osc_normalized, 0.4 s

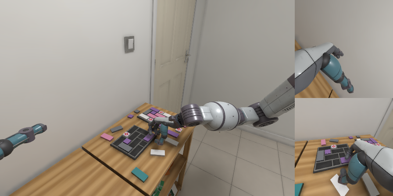R 603 -212 48, 34 33 -88, 70 -72 0, 25, tips 24 27 134, 25 90 135, 9 54 93. L 814 227 384, 36 -93 -9, -93 -37 8, 119, tips 21 13 152, 30 -130 154, 6 -130 154. Camera 455 361 596, 27 -85 -46, -95 -31 2

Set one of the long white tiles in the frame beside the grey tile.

[-0.111, 0.135, -0.007, 0.044, -0.052, -0.413, 0.57, 0.000, 0.000, 0.000, 0.000, 0.000, 0.000, 0.000, 0.000, 0.000, 0.000, 0.000, 0.000, 0.000, 0.000, 0.000, -1.00, 0.000, 0.000, 0.000, 0.000, 0.000, 0.000, 0.000, 0.000, 0.000]
